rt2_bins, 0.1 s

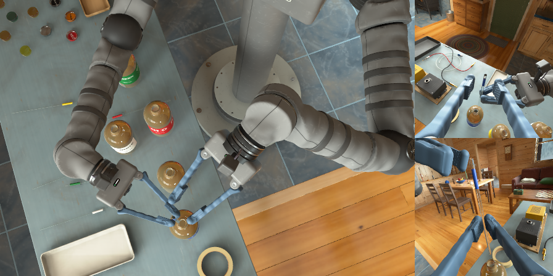R 693 121 299, 0 99 -12, 100 0 1, 4. L 661 144 412, 84 -23 -50, -26 -97 0, 36. Camera 695 220 1238, -20 -13 -97, -52 85 -1

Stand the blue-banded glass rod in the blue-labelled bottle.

0 128 128 128 128 128 128 246 128 128 128 128 128 128 181
